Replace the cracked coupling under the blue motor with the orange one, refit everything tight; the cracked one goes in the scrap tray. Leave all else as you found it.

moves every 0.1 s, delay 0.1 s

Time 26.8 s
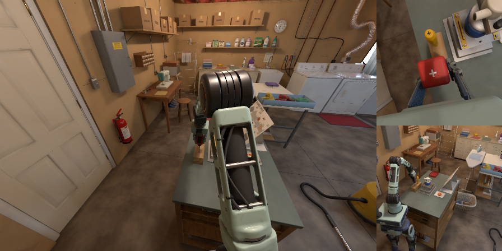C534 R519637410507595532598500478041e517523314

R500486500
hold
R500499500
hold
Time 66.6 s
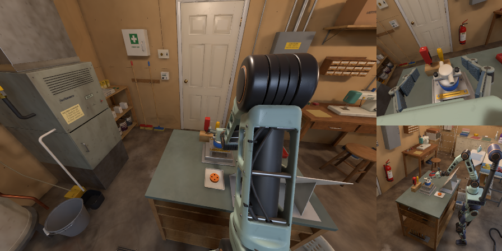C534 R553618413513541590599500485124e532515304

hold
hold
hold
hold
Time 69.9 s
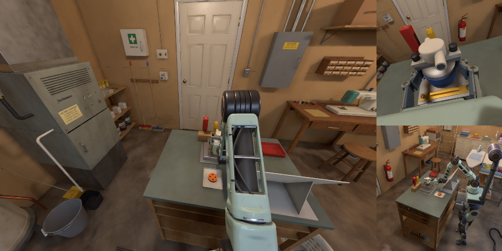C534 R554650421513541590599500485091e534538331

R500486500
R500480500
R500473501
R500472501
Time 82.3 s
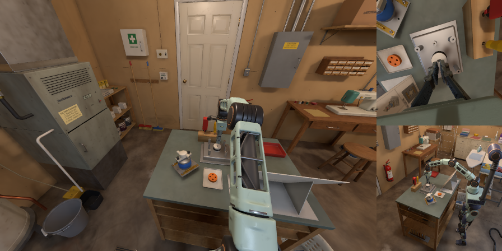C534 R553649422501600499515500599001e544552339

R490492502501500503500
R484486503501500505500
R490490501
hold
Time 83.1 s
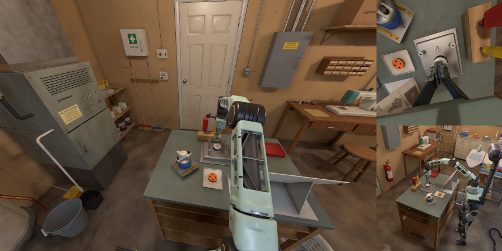C534 R549646422496600501515500599000e544551338

R510503498499499495540
R511506498499499495540
R506510499499500498540
R503509500500500500540
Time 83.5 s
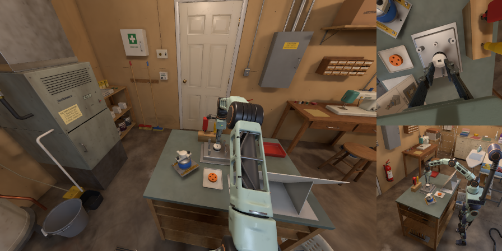C534 R552647422501600499514501599039e543551338

hold
hold
hold
R500501500
R500508500500500499500
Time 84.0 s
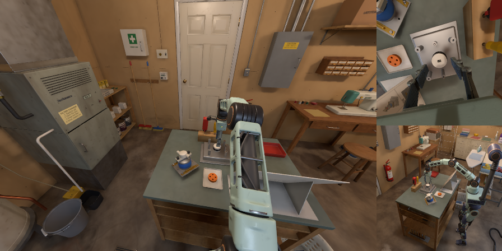C534 R553649422501600500514500599072e544552339

R500516500
R499518500
R500516500
R500514499
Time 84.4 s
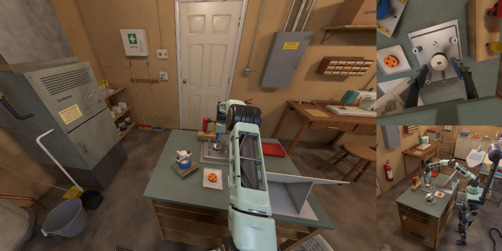C534 R553655422502600499514500599072e544554340

R500512500
R500507500
hold
hold
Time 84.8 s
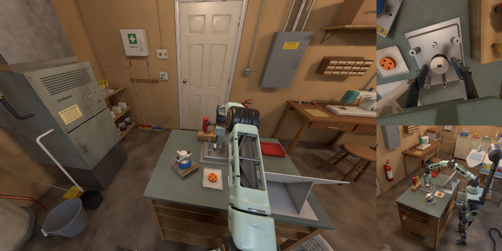C534 R553660422502600499514500599072e544556341

R500499500500500500460
R500500500500500500460
R500500500500500500460
R500500500500500500460
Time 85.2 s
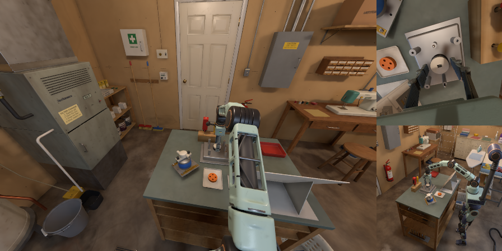C534 R553660421502600499514500599064e544556341

R500500500500500500460
R500500500500500500490
R500499500500500500490
R500495500500500500490
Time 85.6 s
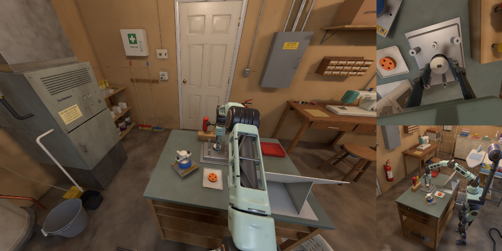C534 R553660421502600499514500599053e544556341

R500490500
R500487500
R500486500
R500484500
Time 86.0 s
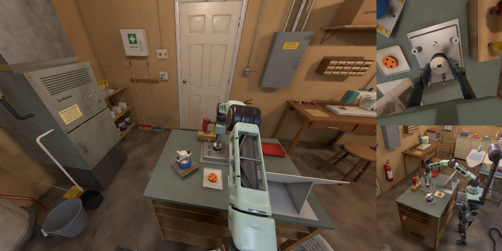C534 R553655422502600500514500599053e544554340

R500483500
R500489500
hold
R500500500
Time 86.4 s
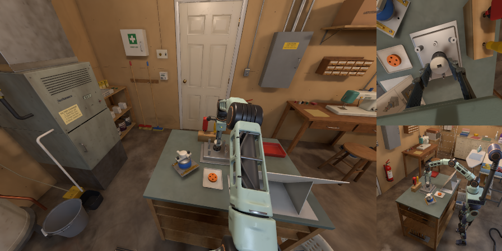C534 R553649422502600500514500599053e543552339

hold
R499499500
R489494502500500503500
R478489504501500506500
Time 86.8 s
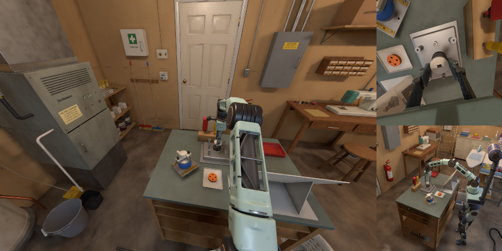C534 R552649422501600499514500599053e543552339

R466485506502500509500
R457485507502500511500
R455494507501500510500
R454507507501500510500
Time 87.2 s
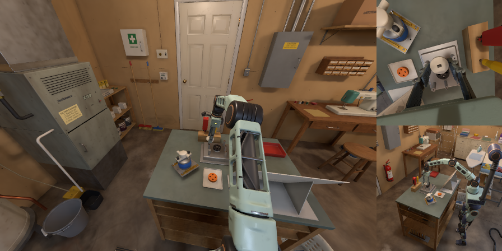C534 R536643425488599502514500599053e542550338

R460523507501500512500
R468534506502500514500
R474541505503501514500
R477543504503501512500
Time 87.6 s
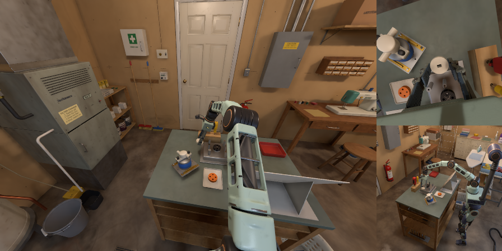C534 R520654427470595504514501599053e542557342

R481541503502500510500
R487537503501500508500
R493529502501500505500
R497521500
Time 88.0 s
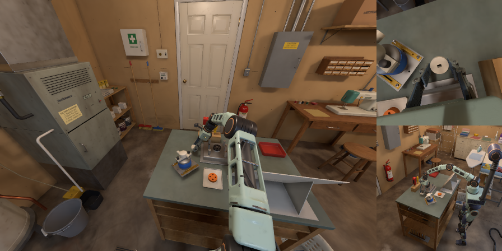C534 R512672428457590505514501599053e547569345

R500514499
R501510500
R501505500
hold
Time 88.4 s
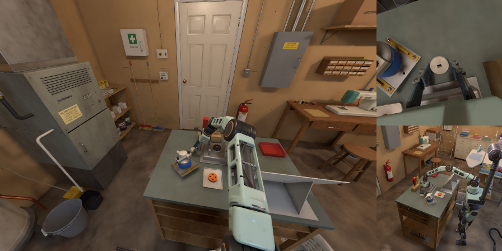C534 R512677429457590506514500599053e547573347

hold
R500501500500500500519
hold
R500501500
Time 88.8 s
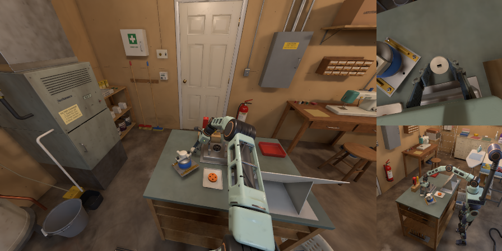C534 R512677429457590506514500599057e547573347

hold
hold
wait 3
R506487499
R513473498500501501500
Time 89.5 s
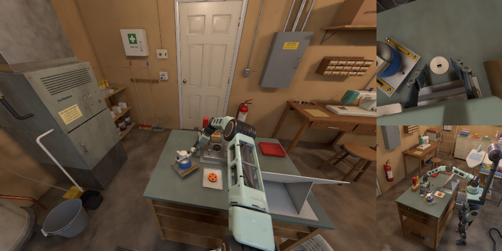C534 R512677428457590506514500599072e548573347

R519461497500508507503
R523456495500515514500
R530455494499519515500
R536459493498521512500
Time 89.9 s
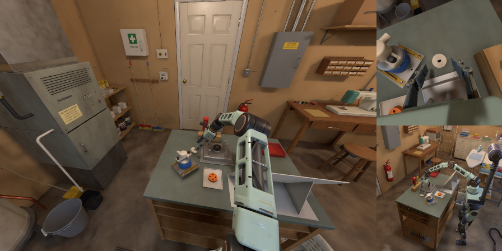C534 R520662427449585512526502597075e557562340

R541469492497524506500
R548480490497526500500
R551492489497526494500
R550500490498524490500
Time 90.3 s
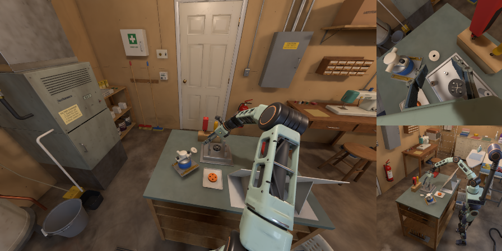C534 R538649424449581529558508581075e567548328

R536508493498517491500
R522513496499510493500
R509510499
R502503499500501499500
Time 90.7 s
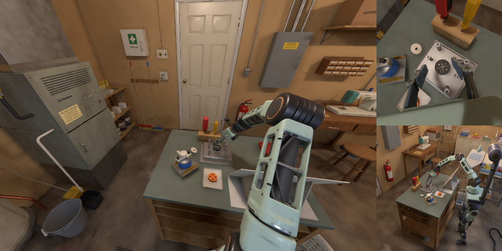C534 R554651420468586539578501562075e565539322

hold
hold
R500508501
R500517500499500500500
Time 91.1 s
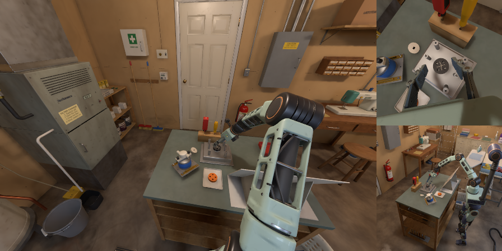C534 R555652420469587539579500561075e565539322

R500519500
R500517500
R500514499e500506505
R500512499
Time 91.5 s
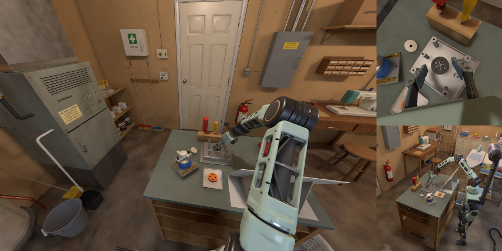C534 R555659420469587538579501561075e567543325

R499507500
R500503500
hold
R500500500500500500460
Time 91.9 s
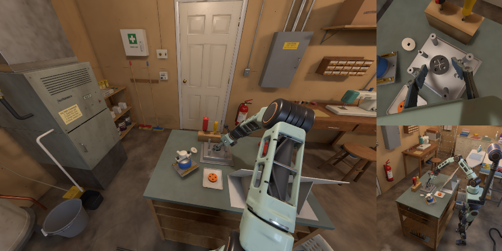C534 R555663420469587539579501561075e566545326

R500500500500500500460
R500500500500500500460
R500500500500500500460
R500500500500500500460
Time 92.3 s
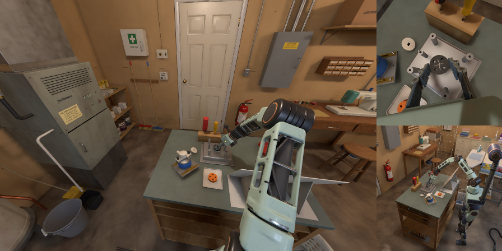C534 R555663420469587539579501561057e567545326

R500500500500500500490
R500499500500500500490
R500495500500500500490
R500490500
R500487500
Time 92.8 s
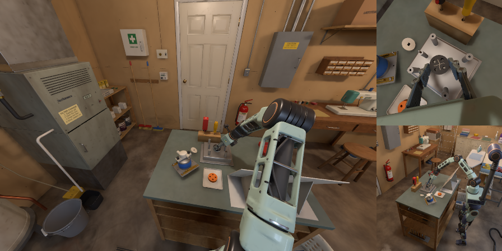C534 R555662420469587539579501561056e566545326

R499485500
R500483500
R500483499
R500489500
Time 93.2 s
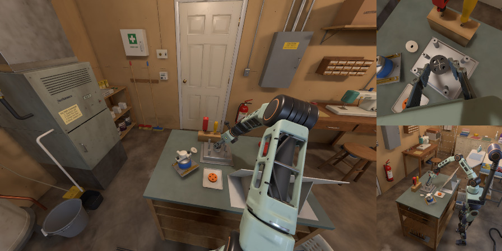C534 R555655420469587539579501561056e565541324

hold
hold
R500500500
R502498500500502499500
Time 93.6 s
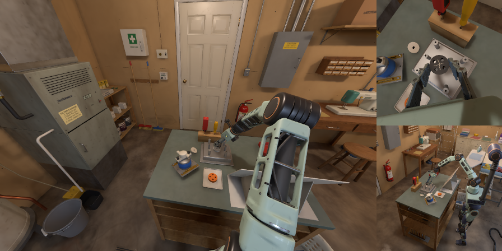C534 R555653420469587538579501561056e564540323

R511491500498508495500
R523483501497514491500
R535481501497520487500
R544484501497524485500
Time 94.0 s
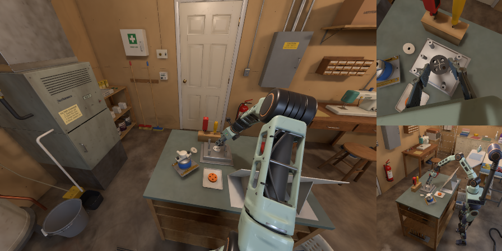C534 R560649420480590539585496552056e558535322

R550491502498526484500
R553497503500526484500
R555503503502524485500
R556508503503523487500
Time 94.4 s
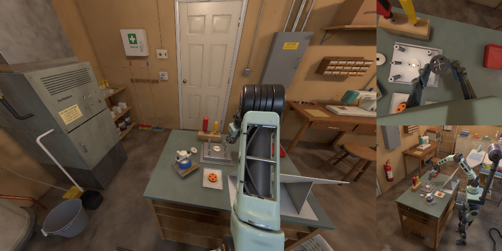C534 R581645420514591538596478518056e542533326

R556511502505521491500
R556511502507519493500
R556510502508517496500
R555511502509515499500
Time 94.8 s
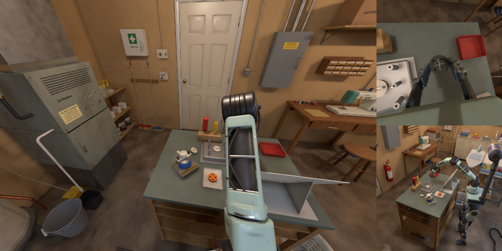C534 R605648421539585535592464485056e536543334

R556511501510514502500
R555511501511513504500
R556511502511513508500
R556511502512512510500
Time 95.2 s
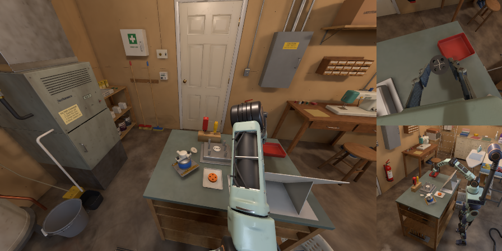C534 R629652422545581538587470461056e548552338

R555511501512511512500
R552510501511510513500
R540512501508507511500
R524513500505504506500
